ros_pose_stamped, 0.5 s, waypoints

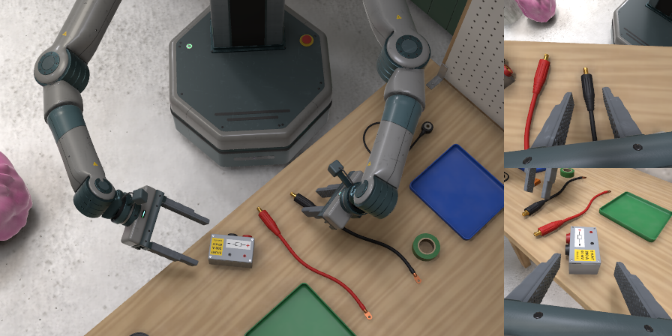R 825 -155 72, 23 78 -58, 96 -29 0, 88. L 740 120 52, -32 -39 -87, -78 63 0, 48. Camera 1385 -50 1739, -40 2 -92, 5 100 -1
right_pose: {position: {x: 0.8250, y: -0.1551, z: 0.0724}, orientation: {x: -0.713, y: -0.529, z: -0.368, w: 0.277}}
right_gripper: {position: 0.0879}
left_pose: {position: {x: 0.7397, y: 0.1197, z: 0.0525}, orientation: {x: 0.416, y: -0.872, z: 0.111, w: 0.234}}
left_gripper: {position: 0.0477}

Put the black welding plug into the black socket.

right_pose: {position: {x: 0.8317, y: -0.1135, z: 0.0215}, orientation: {x: -0.674, y: -0.576, z: -0.353, w: 0.298}}
left_pose: {position: {x: 0.7269, y: 0.1055, z: 0.0201}, orientation: {x: 0.416, y: -0.872, z: 0.111, w: 0.235}}
